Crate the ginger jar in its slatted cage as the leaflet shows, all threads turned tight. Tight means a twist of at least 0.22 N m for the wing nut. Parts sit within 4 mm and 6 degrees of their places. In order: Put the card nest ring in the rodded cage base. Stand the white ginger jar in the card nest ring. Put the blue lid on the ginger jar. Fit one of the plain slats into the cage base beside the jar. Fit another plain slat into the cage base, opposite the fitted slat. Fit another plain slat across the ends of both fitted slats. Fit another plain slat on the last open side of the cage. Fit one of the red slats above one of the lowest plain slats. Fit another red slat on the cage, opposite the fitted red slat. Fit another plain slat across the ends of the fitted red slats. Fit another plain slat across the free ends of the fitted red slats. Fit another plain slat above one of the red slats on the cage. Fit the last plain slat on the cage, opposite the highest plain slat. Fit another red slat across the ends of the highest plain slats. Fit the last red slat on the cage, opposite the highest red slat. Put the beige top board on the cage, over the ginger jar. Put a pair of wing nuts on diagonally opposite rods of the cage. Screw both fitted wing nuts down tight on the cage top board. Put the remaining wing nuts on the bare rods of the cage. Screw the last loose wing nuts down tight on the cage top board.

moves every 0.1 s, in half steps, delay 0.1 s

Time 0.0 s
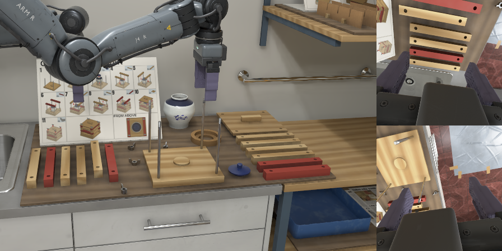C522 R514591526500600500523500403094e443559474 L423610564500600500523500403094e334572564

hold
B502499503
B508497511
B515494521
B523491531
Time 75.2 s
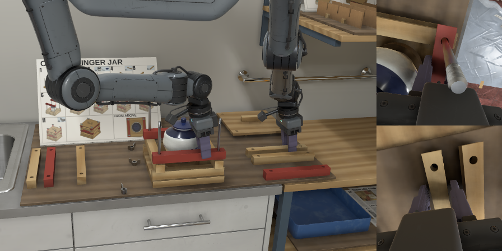C522 R593665603517598504523500403036e561562529 L517646549516598506524502403025e439578489

hold
R500496500 L500494500
R500474500 L500470500
R494450499500496500500e498534449 L499444497
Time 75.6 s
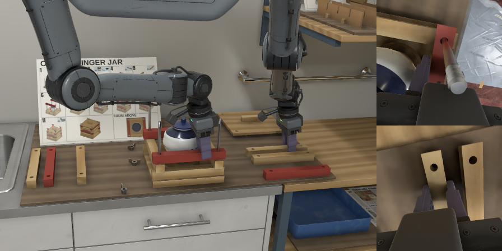C522 R593665603517598504523500403025e561562528 L517646549516598506524502403031e439578489

R472434494500478500500 L501434494
R448428486500458500500 L502430488497500501505
R424430480499444502500 L498412483496498500500
R415434477499436502500 L486400484496492498500
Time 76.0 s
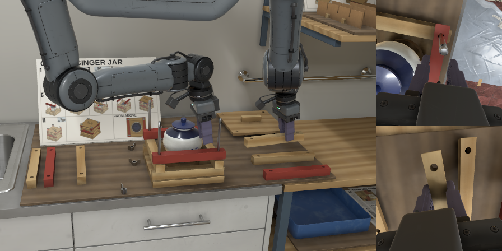C522 R587651602516598507539500408025e559571513 L517632548516599506524502403031e438578488

R412438478500434500500 L444440502498472499500
R411440480500434500500 L402494523499454502500
R409440479499432502500 L383528533499446502500
R412438478499432502500 L383538538500446500500
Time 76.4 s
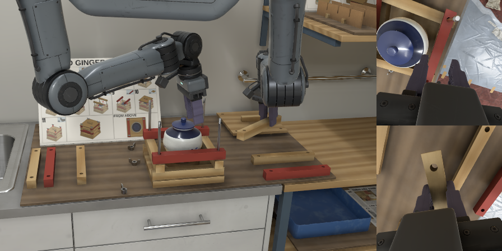C522 R568637597511598514578500438025e556576499 L506619548516598507543500410036e431579484

R413438477500432500500 L386542537500446500500
R412438478500434500500 L386544537500446500500
R414440479497436501500 L383544538500448500500
R420444480497440501500 L383542538501448503500
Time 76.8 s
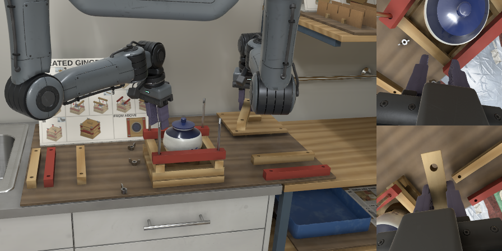C522 R549623592503598518599500484025e549578492 L480628556512598513576499435036e421579476

R438454485500452500500 L383542538501446503500
R456468488500466500500 L381542537500446500500
R478484495500482500500 L385542534500448500500
R494496499500494500500 L386542535502448501500e526500507
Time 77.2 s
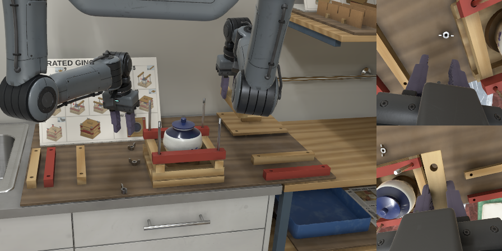C522 R535613588496598517598500521025e539578491 L453638564506599516596499471036e422578470

L388540536502448501500e528502519
R500500500 L395538532499450502500e521502529
L413532527501460503500
L440522520502472501500
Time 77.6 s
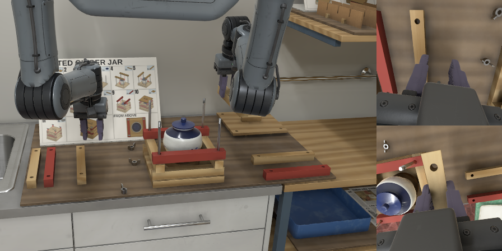C522 R534612588496598517597500524025e539578491 L428647571499599516599500510036e428579474

L470512509500486500500
hold
hold
hold
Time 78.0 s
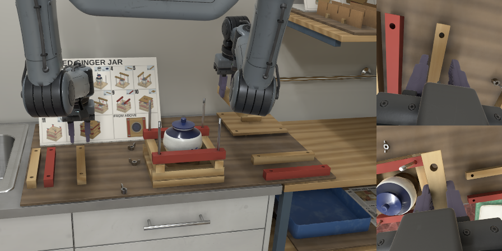C522 R534612588496598517597500524025e539578491 L420650574496599517597500523036e429579477

hold
hold
R499500502
hold
hold
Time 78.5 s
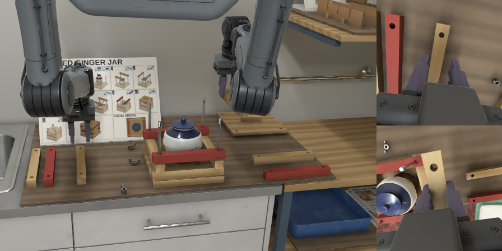C522 R534612588496598517597500524025e539578491 L420650574496599517597500523036e429579477

R500498500
hold
R496500500
R478500495
R458500489
R447502485
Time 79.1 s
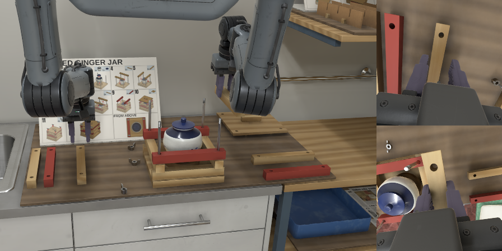C522 R530612587496598517597500523025e539578491 L420650574496599517597500523036e429579477

R447504485
R458508489
R472512494499500502500
R488514498
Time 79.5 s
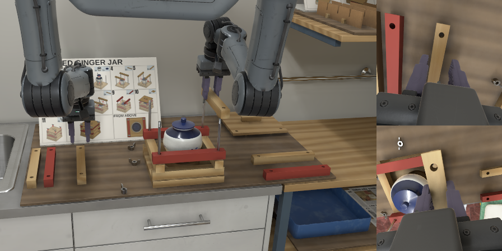C522 R520614584496598517597500524025e541578489 L420650574496599517597500523036e429579477

R496512500
R500508500
hold
hold
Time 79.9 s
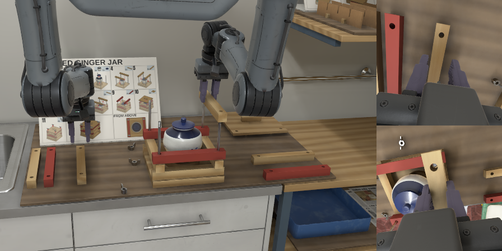C522 R519616584496598517597500523025e541578489 L420650574496599517597500523036e429579477

hold
R500520500 L499516502
R500544500 L497530501
R503562499 L498536499
R500572500 L500538500
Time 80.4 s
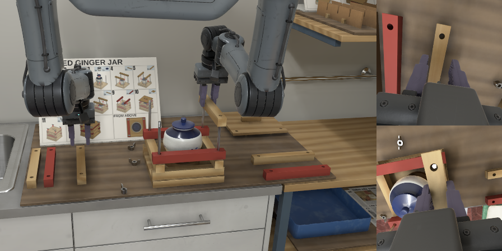C522 R519621584496598517597500523025e543578489 L420653574496599516597500523036e430579478

R500568500 L500536500500498500500
R500554500 L500534500
R500540500 L500530500
R500528500500500500510 L500524500502500501464
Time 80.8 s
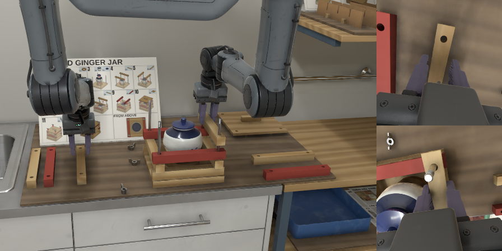C522 R519634584496598517597500523025e547578489 L420661574496599516597500524036e432579481

R500514500500500500506
R501504498
L500500500
hold
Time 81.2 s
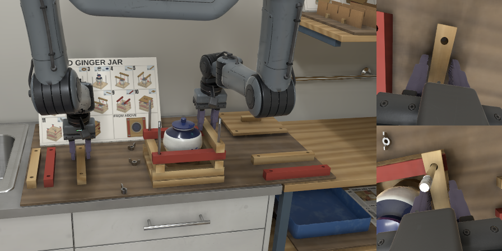C522 R519639584496598517597500523035e548578489 L420665574496598517597500524036e432579481

R500500500
R500496500 L500496500
R500470500 L500472500
R504446502 L504442500
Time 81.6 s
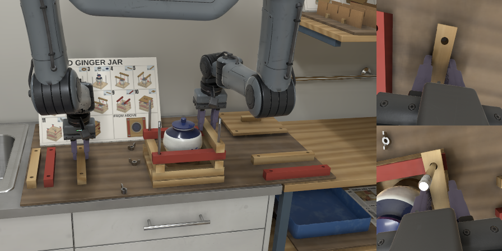C522 R519639584496598517597500523031e548578489 L420665574496598517597500524025e432579481

R523454508 L530422500
R554474513500502500505 L559410495
R588486517500510500500 L581408493
R607492520500522500500 L588410492
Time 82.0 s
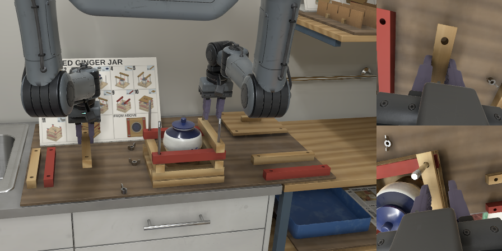C522 R523631585495598517597500523031e546579488 L424651574495598517597500524025e428579476

R611506518500542500500 L591412494
R605524510498562499500 L591412494
R599534505499570497500 L588414492
R593534504501570498500 L582418491
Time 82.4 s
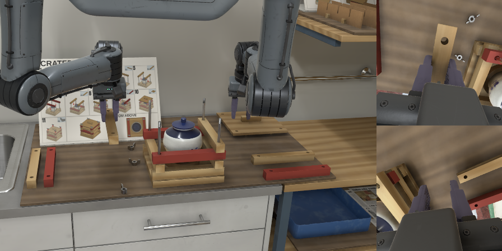C522 R549632589501599517600501492036e549578490 L446628572495598518597500524025e411578484

R592534501501570498500 L566434492
R592536501500570500500 L546454495
R592536501500570500500 L525476500
R589536502501570498500 L506492501
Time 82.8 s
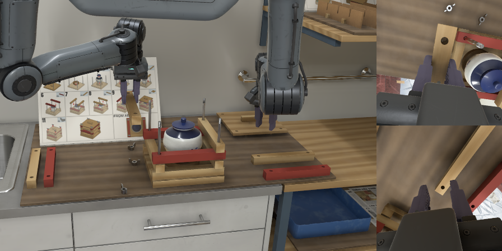C522 R570640590510599514581500441036e555578492 L461614570496598517597500524025e405575499

R586534500501570498500
R582532498500566500500e521488538
R565526501500552500500
R545518501501534498500
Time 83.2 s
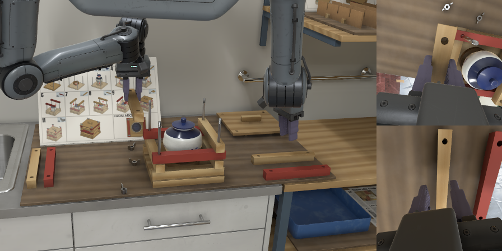C522 R589648590515599507539500408036e559575500 L461613570496598517597500524025e405575500

R521508500500518500500
R507502499 L500500500
hold
hold
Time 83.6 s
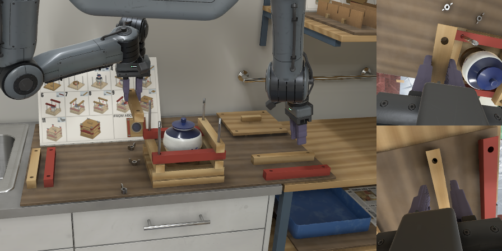C522 R596650590516599504523500403036e560574504 L462613570496598517597500524025e405575500

L521500507
L544500512
L555500516
L553502515
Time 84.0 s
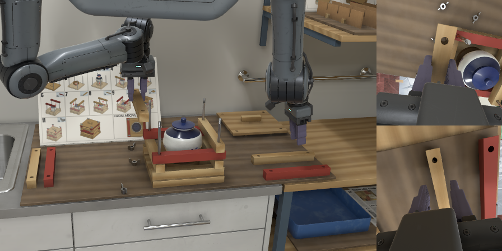C522 R596650590516599504523500403036e560574504 L466613572496598517597500524025e408575503

L542506511
L528510508
L512514502
L503514499
